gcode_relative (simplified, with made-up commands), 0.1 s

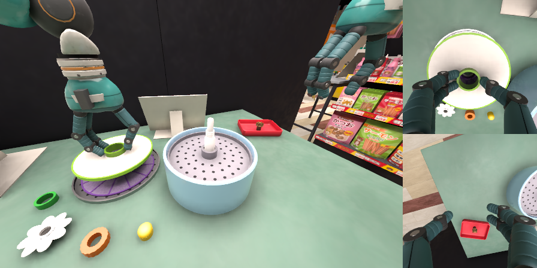R 418 -331 195, 0 0 -100, 0 100 0, 62, tips 0 -40 146, 12 39 147, -12 39 147. L 483 132 72, 0 0 -100, 0 -100 0, 36, tips 0 26 145, 12 -27 147, -12 -28 146. Base. Head -11 30. Camera 196 -17 250, 85 -16 -50, -19 -98 0

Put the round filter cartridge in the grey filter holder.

T1 G91 G1 X0.0 Y0.0 Z0.0 A0.0 B0.0 C0.0 S62.9
T2 G91 G1 X-2.9 Y-11.9 Z19.6 A0.0 B0.0 C0.0 S21.0
